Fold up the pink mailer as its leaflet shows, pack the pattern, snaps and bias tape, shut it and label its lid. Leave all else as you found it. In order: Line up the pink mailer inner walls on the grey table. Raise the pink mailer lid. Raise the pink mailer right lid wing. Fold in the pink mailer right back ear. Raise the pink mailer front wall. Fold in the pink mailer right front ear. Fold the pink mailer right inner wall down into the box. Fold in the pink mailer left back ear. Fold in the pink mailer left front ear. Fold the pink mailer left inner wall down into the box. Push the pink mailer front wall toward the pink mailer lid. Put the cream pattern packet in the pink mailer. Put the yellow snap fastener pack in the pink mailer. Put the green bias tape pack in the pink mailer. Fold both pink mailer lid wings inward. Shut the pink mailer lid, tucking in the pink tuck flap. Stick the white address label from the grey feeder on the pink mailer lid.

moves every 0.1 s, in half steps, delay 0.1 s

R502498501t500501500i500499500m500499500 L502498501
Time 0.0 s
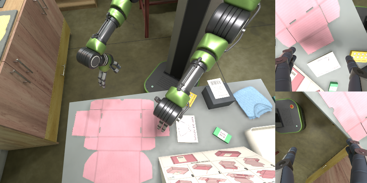C562 R454680371500600500441500419126t500425646i512574647m488574647e487594426 L530680311500600500559500581126t500575645i512426647m488426647e569590359

R497494490492496501500t500509500i500491500m500491500 L492494494494504505500
R495488471479488501500t500512500i500488500m500488500 L477488480485512513500
R490482454467482500500t500511500i500489500m500489500 L465480470476518522500
R490478444460478500500t500510499i500490499m500490499 L458472466471522525500
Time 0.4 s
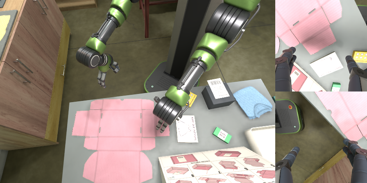C562 R453679368500600494444495418112t500435646i512564647m488564647e488594426 L528680309496600496561505579126t500575645i512426647m488426647e569591360

R486474439458476498500t500511500i500489500m500489500 L455466466468524526500
R486470436461472495500t500511500i500489500m500489500 L456460469466524525500
R484466432464470495500t500511500i500489500m500489500 L457452470466524525500
R482462431465468496500t500509500i500493500m500493500 L459448474467524523500
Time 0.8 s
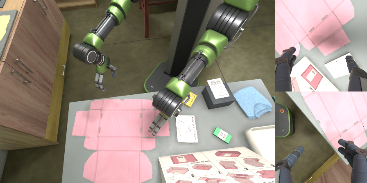C562 R451675358504596473455477414087t500447646i512552647m488552647e488595428 L520674303481596480569528567126t500575645i512426647m488426647e572595366

R481460433466466499500t500502500i500498500m500498500 L463440476467524523500
R483458434466466499500t500506500i500495500m500495500 L465436480466526522500
R482456438466466499500t500519498i500485499m500485499 L468430486464526520500
R482454441467466500500t500507500i500495500m500495500 L468424489464526520500
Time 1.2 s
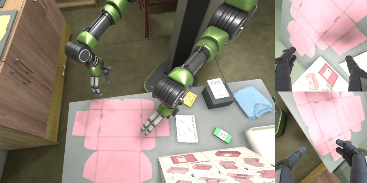C562 R448669346512589456471461413074t500454646i512545647m488545647e485593425 L513665299466588467572547551126t500575645i512426647m488426647e576599372

R482452444468464503500t500496500i500503500m500503500 L473418492465524519500
R481450445466464505500 L476414495465524519500
R482448448468464506500 L480408500464524518500
R482448451468464506500 L482404504462524516500
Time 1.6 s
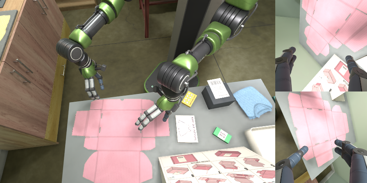C562 R445662336521580444489445417072t500455646i512544647m488544647e482590422 L508652297452576457572563530126t500575645i512426647m488426647e581602379

R481446453468464509500 L487400510461524515500
R480446457470464510500 L490396513461524515500
R479444459470464513500 L495414514469520511500
R479446461472464514500 L498444509481512508500
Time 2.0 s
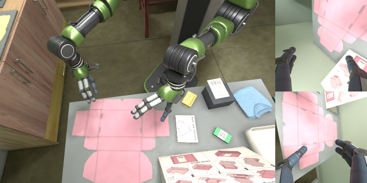C562 R442653328530571436507432427074t500454646i512545647m488545647e478587420 L505635298439561450569572505126t500575645i512426647m488426647e586605385

R480446464472464514500
R477446467473464515500
R476446469472464517500
R475446471473464519500
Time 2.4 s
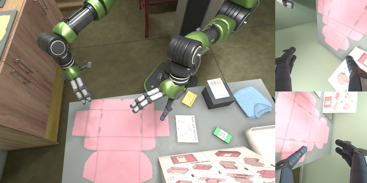C562 R439644322539563433527423442074t500454646i512545647m488545647e475583417 L505631298436557449567574499126t500575645i512426647m488426647e588606387

R477446475474464521500
R475446476476466522500
R473446479477466523500
R472448481477466523500
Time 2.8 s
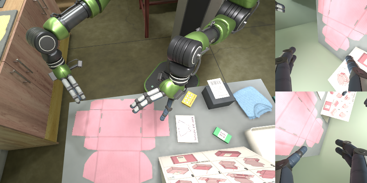C562 R435636317545559433545420461074t500454646i512545647m488545647e472580415 L505631298436557448567574499126t500575645i512426647m488426647e588606388

R469448481478466526500
R469450484478466526500
R475458486483474522500
R486474495489484514500
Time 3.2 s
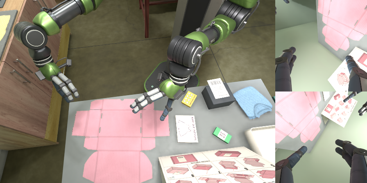C562 R429628314550557435562424481074t500454646i512545647m488545647e469576414 L505631298436557449567574499126t500575645i512426647m488426647e588606388

hold
hold
hold
hold
R502498501
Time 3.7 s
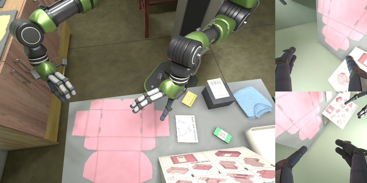C562 R428626313551557435566426486074t500454646i512545647m488545647e468575413 L505631298436557449567574499126t500575645i512426647m488426647e588606388

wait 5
B500499501
R505498504
R504498505 B501498502
L500498503500502500500 B501497503
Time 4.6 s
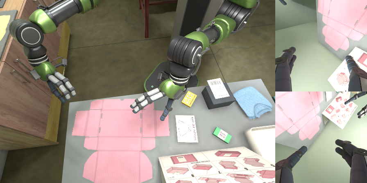C562 R428626313551557436566426487074t500454646i512545647m488545647e468575413 L505631298436557448567574499126t500575645i512426647m488426647e588606388

R501498506500502500500 B501496504
R501498508 B500496504
L500498503500502500500 B501495504
R503498510500502500500 B501495505
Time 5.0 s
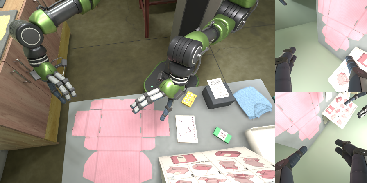C562 R428626313551557436566426487074t500454646i512545647m488545647e467576413 L505631298436557448567574499126t500575645i512426647m488426647e587606388

R503498510 L502498501500504500500 B501494505
R503498510500504500500 B501494506
R503498510 B501493507
R503498512500504500500 L500498500498504499500 B502493507
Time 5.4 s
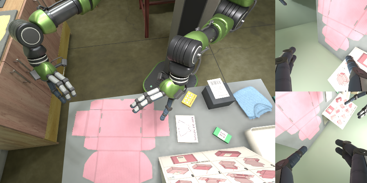C562 R428626313551557436566426487074t500454646i512545647m488545647e466577414 L505631298436557449567574499126t500575645i512426647m488426647e586606389

R503498512500504500500 B502492507
R502498514500504500500 L499498502500504500500 B502491508
R502498514500504500500 L499500502500504500500 B501490509
R502498514500504500500 L500498503499504502500 B502490510
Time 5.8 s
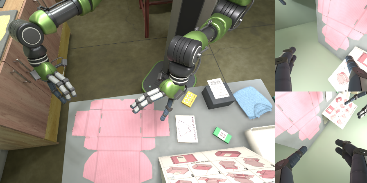C562 R428626313551557436566426487074t500454646i512545647m488545647e465579415 L505631298436557448567574499126t500575645i512426647m488426647e584606391

R503498515500504500500 L500498503499506502500 B502490510
R503498515500506500500 B502489510
R503498515500506500500 L500500500500506500500 B502489510
R502498517500506500500 L500498500500506500500 B502488511
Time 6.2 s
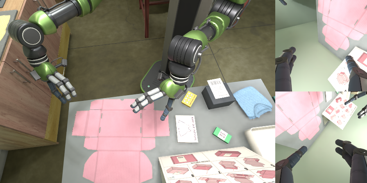C562 R429626313551557436566426487074t500454646i512545647m488545647e464582416 L505630298436557448567574499126t500575645i512426647m488426647e583606393

R502498517500506500500 L499498502500506500500 B503488512
R502498517498506499500 L499498502500506500500 B503487512
R502498517498506499500 L499498502500506500500 B503487513
R503500520500506500500 L498500499500506500500 B502486513
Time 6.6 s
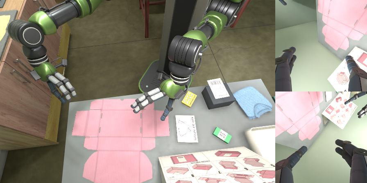C562 R429626312551557436566426487074t500454646i512545647m488545647e462584417 L506630298436557448567574499126t500575645i512426647m488426647e580606395

R504498521500506500500 L500498500500506500500 B502486513
R504496521500506500500 L499498502500506500500 B503486513
R504498521500506500500 L499498502500508500500 B503486514
R503498520500506500500 L497498500500508500500 B503485515
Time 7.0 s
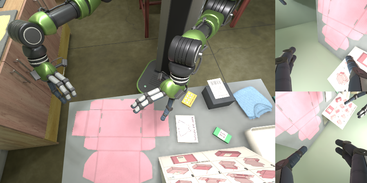C562 R429626313551557436566426487074t500454646i512545647m488545647e459587419 L506630298436557448567574499126t500575645i512426647m488426647e577606398

R503500520500508500500 L498498499500508500500 B503484515
R503500522500508500500 L499498502500506500500 B504484515
R503498522500508500500 L499498502500506500500 B503484515
R503498522500508500500 L499498502500508500500 B503484516
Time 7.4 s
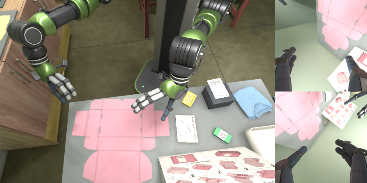C562 R429626312552557436566426487074t500454646i512545647m488545647e456590420 L506630298436557448567574499126t500575645i512426647m488426647e573605400

R503498522500508500500 L500498500500508500500 B503483516
R505498524500508500500 L499498502500508500500 B504483516
R503500522500508500500 L497500500500508500500 B504483516
R503498522500508500500 L497500500500508500500 B504483517
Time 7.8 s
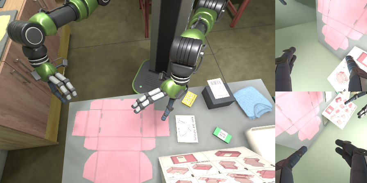C562 R429626312551557436566426487074t500454646i512545647m488545647e453593421 L506630298437557448567574500126t500575645i512426647m488426647e569605402

R503498522500508500500 L500500500500508500500 B503482517
R502498524500508500500 L499498502500508500500 B503482517
R503498525500508500500 L499498502500508500500 B503482517
R502498527500508500500 L498498503500510500500 B504482517
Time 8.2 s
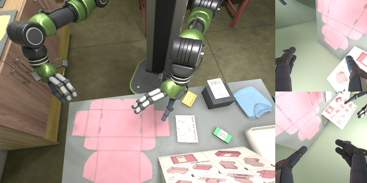C562 R429626312552557436566426487074t500454646i512545647m488545647e450595422 L506631298437557448567574500126t500575645i512426647m488426647e565605405

R503498525500508500500 L498500499500510500500 B504481517
R502500524500508500500 L498498499500510500500 B504481517
R503498522498508499500 L498498499500508500500 B504482518
R502498524498508499500 L496498502500508500500 B504482518
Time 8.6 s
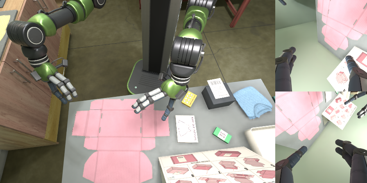C562 R429626312552557436566426487074t500454646i512545647m488545647e446598423 L506631298437557448567574500126t500575645i512426647m488426647e560605406

R503498525500508500500 L499498502499508502500 B504482518
R503498525500508500500 L499498502499508502500 B503481517
R503500525500508500500 L499498502500508500500 B503481517
R503498525500508500500 L497498500500508500500 B503481518
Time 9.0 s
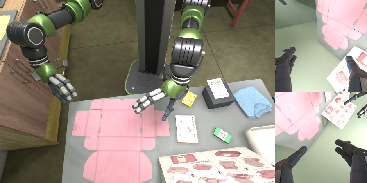C562 R430626312552557437566426487074t500454646i512545647m488545647e442600424 L507631298437557448567574500126t500575645i512426647m488426647e555605408

R502498527500510500500 L496498502500510500500 B504482518
R502498524500510500500 L497500500500510500500 B504482518
R503498522500510500500 L500500500500510500500 B504482517
R505500524500508500500 L500500500500508500500 B504482517
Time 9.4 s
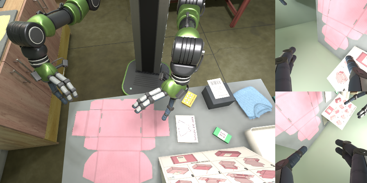C562 R430626312552557436566426487074t500454646i512545647m488545647e438602425 L507630298436557448567574500126t500575645i512426647m488426647e551604410

R503498525500508500500 L499498502500508500500 B504482517
R502498527500508500500 L496498502500508500500 B504482517
R502498524500508500500 L497498500498508499500 B503482517
R502498524500508500500 L497498500498508499500 B503482517
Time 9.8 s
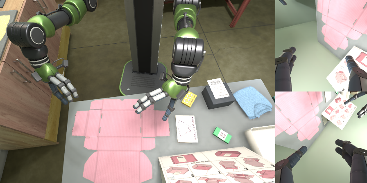C562 R430626312552557437566426487074t500454646i512545647m488545647e434603426 L507631298437557448567574500126t500575645i512426647m488426647e546604411

R502500524500508500500 L497498500500508500500 B503482517
R503498525500508500500 L499498502500508500500 B504483516
R503498522500508500500 L497498500500508500500 B504483516
R503500522500508500500 L499498502500508500500 B503484516
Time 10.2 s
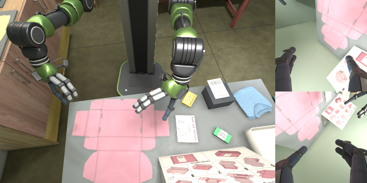C562 R430626312552557436566426487074t500454646i512545647m488545647e430605427 L507630298437557447567574500126t500575645i512426647m488426647e541604412

R503498520 L497498500500508500500 B503484516
R502500524500506500500 L499498502500508500500 B503484515
R503498522499508502500 L499498502500508500500 B503484515
R501498521500508500500 L499500502500506500500 B503484514
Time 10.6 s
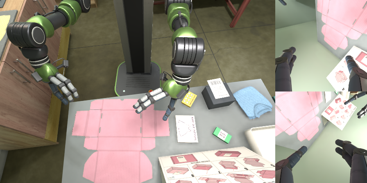C562 R431626312552557437566426488074t500454646i512545647m488545647e426606427 L508630298437557447567574500126t500575645i512426647m488426647e537603412

R501498521500508500500 L497498500500506500500 B503485514
R501498521500506500500 L499498502500506500500 B503485514
R501500518500506500500 L497498500500508500500 B503486514
R503498520500506500500 B503486513
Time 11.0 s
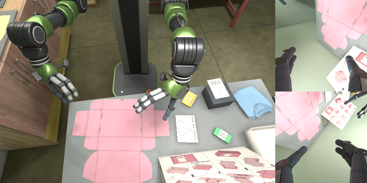C562 R431626312552557437566426487074t500454646i512545647m488545647e421606427 L508630298437557447567574500126t500575645i512426647m488426647e533603412

R503498520500506500500 L499498502500506500500 B503487513
R503498520498506499500 L499498502500506500500 B503487512
R501498518498506499500 L499498502500506500500 B502488512
R502500517500506500500 L499500502500506500500 B502488511
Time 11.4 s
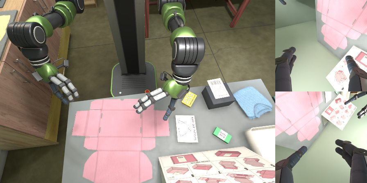C562 R431626312552557437566426488074t500454646i512545647m488545647e418607427 L508630298437557447567574500126t500575645i512426647m488426647e530603412

R501500516500506500500 L499500502499506502500 B502488511
R502498517 L499498502499506502500 B502489511
R501498516500506500500 L497498500500506500500 B502490510
R501498516 B502490510
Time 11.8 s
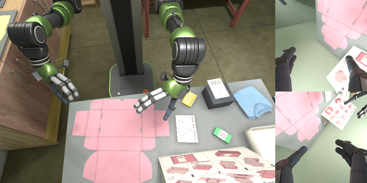C562 R431626312552557437566426488074t500454646i512545647m488545647e414607427 L508631298437557447567574500126t500575645i512426647m488426647e527602413

R502498514500506500500 L499498502500504500500 B502490509
R500498513 L499500502500504500500 B502491509
R500498513500504500500 L499498502500504500500 B502492508
R500498513500504500500 L499498502500504500500 B502492507
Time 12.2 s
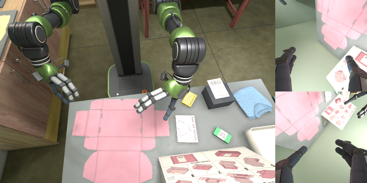C562 R431626312552557437566426487074t500454646i512545647m488545647e412608427 L508631298437557447567574500126t500575645i512426647m488426647e524602412

R502500511 L499498502500504500500 B501492507
R502500511 B501493506
R500500510500502500500 L499498502498504499500 B501494506
R500498510 B501495505
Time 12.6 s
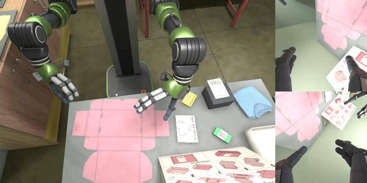C562 R431626312552557437566426488074t500454646i512545647m488545647e409608427 L508631298437557447567574500126t500575645i512426647m488426647e522602412

R501498508500504500500 B501495505
R501498508 L500498503500502500500 B501495504
B501496504
R500498507 B501497503
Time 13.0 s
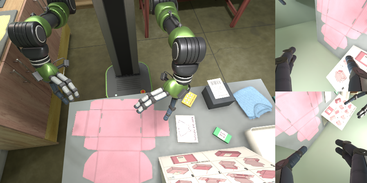C562 R431626312552557437566426487074t500454646i512545647m488545647e408608427 L508630298437557447567574500126t500575645i512426647m488426647e521602412

B500498502
B500498502
R502498504499502502500 L500500503500502500500
hold
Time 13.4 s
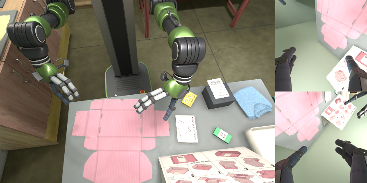C562 R431626312552557437566426488074t500454646i512545647m488545647e407608427 L508630298437557447567574500126t500575645i512426647m488426647e520602412

R500500503
hold
L499498502
hold
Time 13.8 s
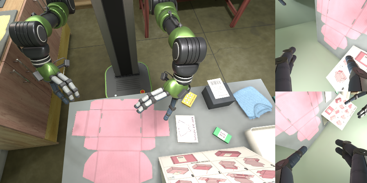C562 R431626312552557436566426487074t500454646i512545647m488545647e407608427 L508631298437557448567574500126t500575645i512426647m488426647e520602412

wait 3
R500502503 L500502503
R500512503e500512497 L500512503e500512497
R500526503e500526497 L500526503e500526497
R499542502e500542497 L500542503e500542497
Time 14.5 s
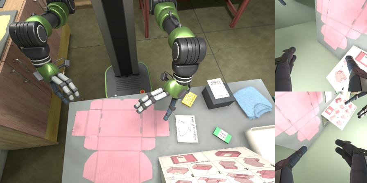C562 R431626312552557436566426487074t500454646i512545647m488545647e407608427 L508631298437557448567574500126t500575645i512426647m488426647e520602412

R499554502e501550498 L499554502e500550497
R499564502e500554500 L499564502e500554500
R500562503e500556500 L499562502e500554500
R500558503e500556500 L500558503e501554498
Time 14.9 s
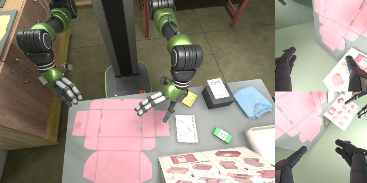C562 R431634312552557436566426487074t500454646i512545647m488545647e407616428 L508639298437557448567574500126t500575645i512426647m488426647e520609412

R500554503e500556497 L500552503e500554497
R500554503e500556497 L500552503e500554497
R499554502e500556497 L500554503e500554497
R499552502e501556496 L499552502e500554497
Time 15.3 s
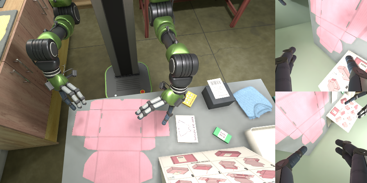C562 R431644312552557436566426487074t500454646i512545647m488545647e407625428 L508649298437557448567574500126t500575645i512426647m488426647e520618412

R499554502e501556496 L499554502e500554497
R500552503e501556496 L499552502e500554497
R500554503e500556497 L502554501e500554497
R500552503e500556497 L502552501e500554497
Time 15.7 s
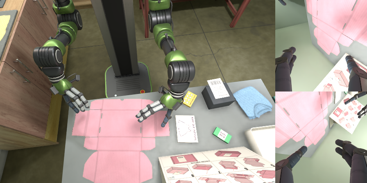C562 R431653312552557436566426487074t500454646i512545647m488545647e407634428 L508658298437557448567574500126t500575645i512426647m488426647e520627412

R500552503e501556496 L500552503e500554497
R500552500e501556496 L499552502e500554497
R500548500e501556496 L499546502e500554497
R499538502e500550493 L499536502e501550496
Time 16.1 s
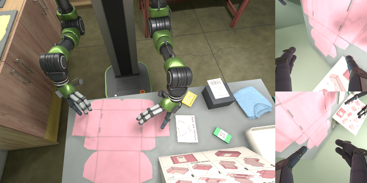C562 R431662312552557436566426487074t500454646i512545647m488545647e407643428 L508667298437557448567574500126t500575645i512426647m488426647e520636412

L500520503
R500508503
L500502503
hold
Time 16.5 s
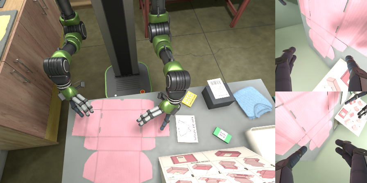C562 R431666312552557436566426487074t500454646i512545647m488545647e407649427 L508671298437557448567574500126t500575645i512426647m488426647e520642412

hold
hold
R490524477500494500500 L495516486
R484546452500490500500 L493532472500502500500
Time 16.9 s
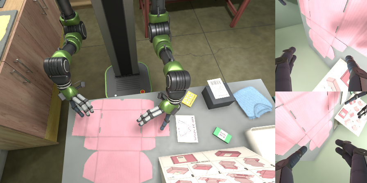C562 R431667312552557436566426487074t500454646i512545647m488545647e407649427 L508671298437557448567574500126t500575645i512426647m488426647e520642412

R477566432500486500500 L489546459
R475572423500484500500 L490550454
R474576422500484500500 L490550457500502500500
R473574427500484500500 L493548467
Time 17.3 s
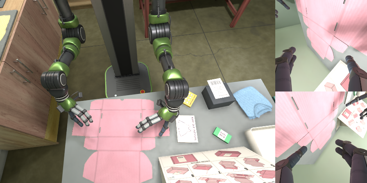C562 R428677301557557441567426493074t500454646i512545647m488545647e407648420 L507679292436557448567574499126t500575645i512426647m488426647e520640407

R477570437500486500500 L493542480
R482566451500490500500 L496534489
R490558470 L498530499
R496548489 L499524504
